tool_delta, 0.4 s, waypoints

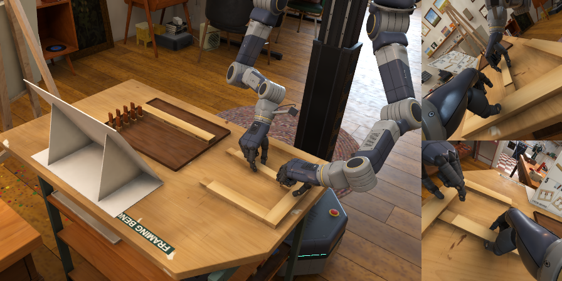R 179 760 977, 18 97 -18, -72 0 -70, 14, tips 15 26 124, 15 66 126, 7 45 62, -10 42 56, -22 42 51. L 249 734 854, -29 93 23, 72 37 -58, 29, tips 15 -16 124, 15 -77 125, 6 -44 74, -10 -40 66, -21 -39 60. Base. Camera 778, 2 56 83, 100 -3 0

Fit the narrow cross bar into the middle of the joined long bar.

R512499505500500500486t501515496i502484496m500500500r500500500l501499501 L500503505500500500509t499508500i500499500m500500500r500499499l500500500 B500500500
